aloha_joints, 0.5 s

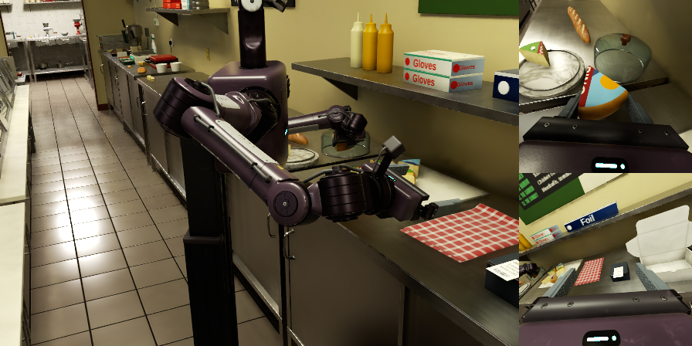R joints 44 117 -77 88 46 63 -50, 424 -533 354, 72 67 -18, 62 -74 -27, 110. L joints -24 42 28 113 -37 -106 -56, 315 608 108, -16 82 -55, 98 19 1, 75. Torso joints 807. Base. Camera 256 -1414 688, -13 94 -33, 99 13 -5
[-0.424, 0.740, 0.482, 1.971, -0.649, -1.842, -0.981, 0.68, 0.765, 2.035, -1.337, 1.536, 0.799, 1.100, -0.877, 1.00, 0.807, 0.000, 0.000, 0.000]

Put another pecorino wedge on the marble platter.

[-0.624, 0.622, 0.767, 1.955, -0.648, -1.822, -0.970, 0.61, 0.763, 2.034, -1.335, 1.534, 0.798, 1.100, -0.878, 1.00, 0.807, 0.000, 0.000, 0.000]
